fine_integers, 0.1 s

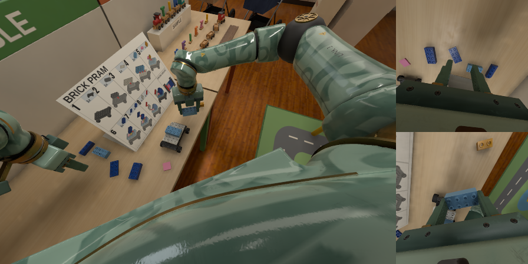R 469 -125 92, 0 0 -100, -18 -98 0, 63. L 358 283 151, 0 0 -100, 66 75 0, 41. Base. Camera 120 -24 555, 44 -18 -88, -38 -93 0
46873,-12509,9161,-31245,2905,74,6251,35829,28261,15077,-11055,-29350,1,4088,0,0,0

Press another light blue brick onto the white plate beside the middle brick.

45704,-10348,10192,-30921,5302,71,5256,35817,28268,15081,-11056,-29354,3,4088,23,5,-1
